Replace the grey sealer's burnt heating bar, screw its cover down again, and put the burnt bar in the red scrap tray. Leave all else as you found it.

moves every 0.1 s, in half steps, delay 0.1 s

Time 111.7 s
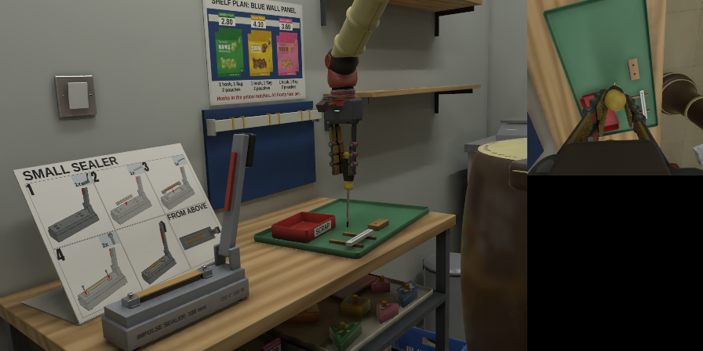C510 R552551575500600500568500427031e578427489

R529504525
R544508538
R557516551
R562526556502500502500
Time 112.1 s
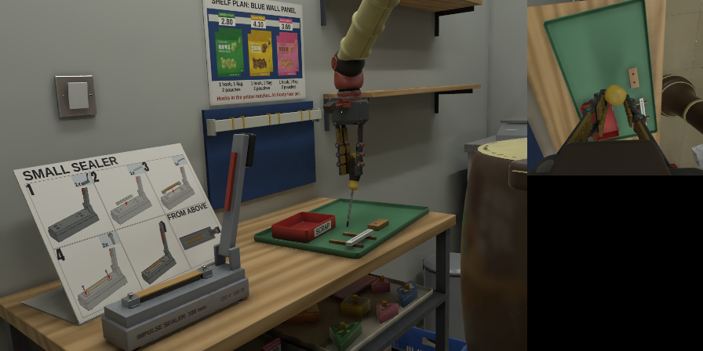C510 R558553582501600499568499427032e581431492

R564540556
R562550554
R555560547
R546566540
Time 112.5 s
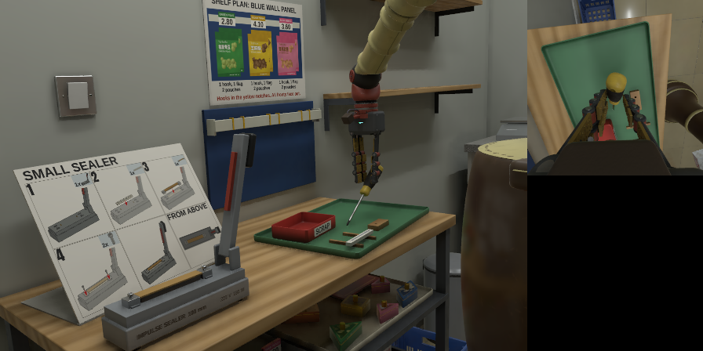C510 R571563594500600499568499427031e587445500

R537570533
R529570525
R519566514
R513558507
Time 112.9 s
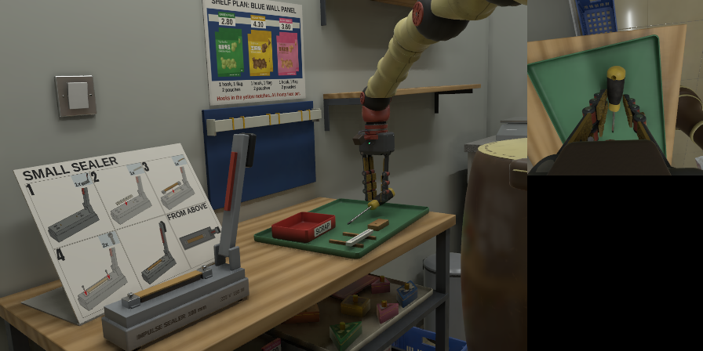C510 R579578601500600499568499427031e592464505

R506540503
R502524500
R500518496
hold
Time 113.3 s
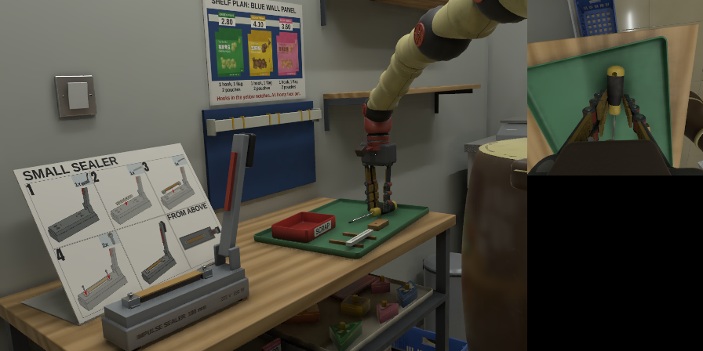C510 R580584603500600500568500427031e592474506

hold
hold
R499504494500500502518
hold
